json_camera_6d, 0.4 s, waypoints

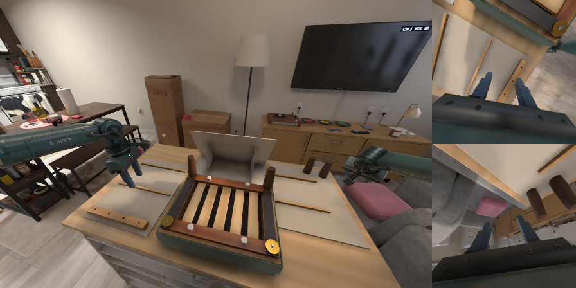R 606 136 620, 48 44 76, -65 -39 65, 56. L -306 129 544, 10 85 52, 0 52 -85, 50. Base. Camera 583, 0 -86 -52
{"right": {"position": [0.606, 0.136, 0.620], "rotation": [-0.580, 0.809, -0.097, -0.655, -0.392, 0.646], "gripper": 0.056}, "left": {"position": [-0.306, 0.129, 0.544], "rotation": [0.995, -0.086, -0.051, 0.002, 0.521, -0.853], "gripper": 0.050}, "base": [0.000, 0.000, 0.000]}

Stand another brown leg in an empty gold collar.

{"right": {"position": [0.607, 0.136, 0.619], "rotation": [-0.581, 0.808, -0.097, -0.654, -0.392, 0.646], "gripper": 0.056}, "left": {"position": [-0.306, 0.129, 0.544], "rotation": [0.995, -0.086, -0.051, 0.002, 0.521, -0.853], "gripper": 0.050}, "base": [-0.011, -0.025, 0.065]}
